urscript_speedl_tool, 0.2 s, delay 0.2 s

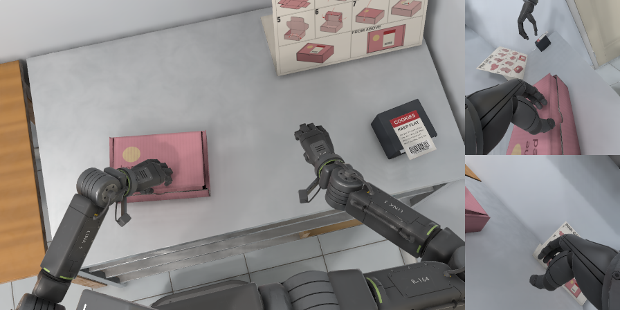R 165 1224 394, -9 95 31, -34 -32 88, 32, tips 13 17 104, 18 61 105, 4 62 105, -10 62 102, -23 64 91. L -178 1285 314, 6 100 4, -86 7 -50, 27, tips 13 -19 105, 18 -59 105, 3 -59 105, -11 -60 102, -23 -62 92. Base. Camera 1402, 0 96 29, 100 0 0

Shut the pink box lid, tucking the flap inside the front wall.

speedl(in_tool([-0.001, -0.002, -0.001, 0.00, 0.00, 0.00]), a=5) # right
rq_move(155) # right
set_thumb([0.000, 0.000, 0.000]) # right
set_index([0.000, 0.000, 0.000]) # right
set_middle([0.000, 0.000, 0.000]) # right
set_ring([0.000, 0.000, 0.000]) # right
set_little([0.000, 0.000, 0.000]) # right
speedl(in_tool([0.008, 0.002, 0.042, 0.00, 0.00, 0.00]), a=5) # left
rq_move(177) # left
set_thumb([0.000, 0.000, 0.000]) # left
set_index([0.000, 0.000, 0.000]) # left
set_middle([0.000, 0.000, 0.000]) # left
set_ring([0.000, 0.000, 0.000]) # left
set_little([0.000, 0.000, 0.000]) # left
set_base([0.000, 0.000, 0.00])
